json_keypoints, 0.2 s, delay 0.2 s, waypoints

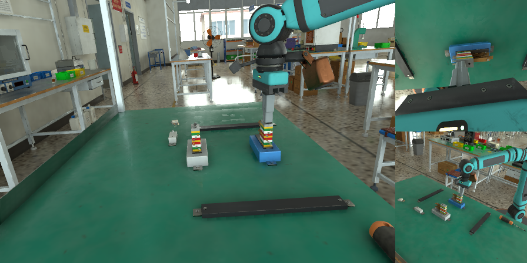R 659 -274 113, 1 -1 -100, 32 -95 1, 0. Base. Camera 714 396 314, 18 -93 -33, -98 -17 -6
{"arm": {"points": [657.8, -273.1, 232.5, 655.9, -264.4, 112.4, 662.2, -283.4, 112.6]}, "base": [0.0, 0.0, 0.000]}

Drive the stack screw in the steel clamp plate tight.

{"arm": {"points": [658.9, -273.7, 224.9, 660.4, -263.8, 104.9, 657.9, -283.7, 104.9]}, "base": [0.0, 0.9, 0.000]}
